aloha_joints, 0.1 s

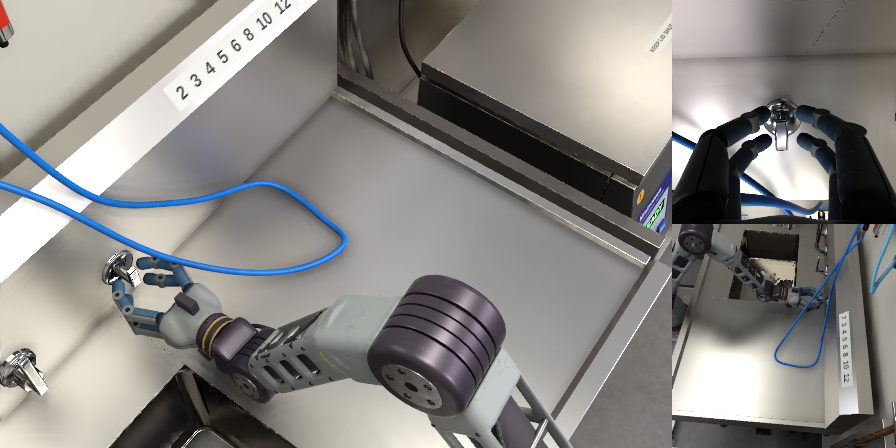R joints -6 31 118 7 -51 -93, 1024 48 87, 99 1 -15, -1 100 0, 27, tips 18 -22 146, 18 21 146, -18 23 147, -18 -23 146. Torso joints 372. Camera 393 385 1189, 35 -45 -82, -80 -61 0
[-0.096, 0.542, 2.054, 0.114, -0.882, -1.630, 0.21, 0.018, -0.022, 0.146, 0.018, 0.021, 0.146, -0.018, 0.023, 0.147, -0.018, -0.023, 0.146, 0.372]

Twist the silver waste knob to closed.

[-0.099, 0.531, 2.080, 0.115, -0.897, -1.630, 0.22, 0.018, -0.022, 0.146, 0.018, 0.021, 0.146, -0.018, 0.022, 0.147, -0.018, -0.024, 0.146, 0.372]
